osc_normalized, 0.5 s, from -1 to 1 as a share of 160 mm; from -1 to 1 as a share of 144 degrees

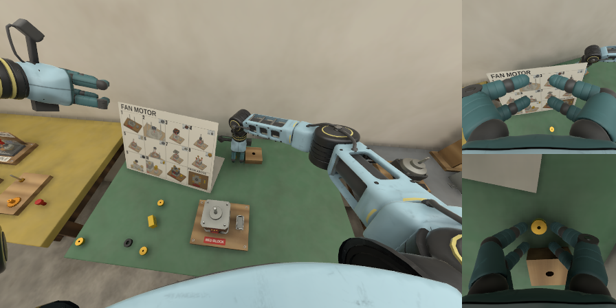R 559 -121 842, 0 1 -100, 96 -28 -1, 33, tips 19 -24 131, 19 25 131, -19 24 131, -19 -24 131. L 523 226 1237, 67 -47 -57, -58 -82 0, 24, tips 19 20 109, 19 -20 109, -19 -20 109, -19 20 109. Base. Camera 128 -11 1441, 60 -11 -79, -17 -99 0

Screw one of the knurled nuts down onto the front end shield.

[0.001, -0.002, -0.004, 0.000, 0.000, 0.000, 0.51, 0.000, 0.031, -0.001, 0.000, -0.032, -0.001, 0.000, -0.031, -0.001, 0.000, 0.033, 0.000, 0.000, 0.000, 0.000, 0.000, 0.000, 0.000, 0.57, 0.000, 0.000, 0.000, 0.000, 0.000, 0.000, 0.000, 0.000, 0.000, 0.000, 0.000, 0.000, 0.000, 0.000, 0.000]
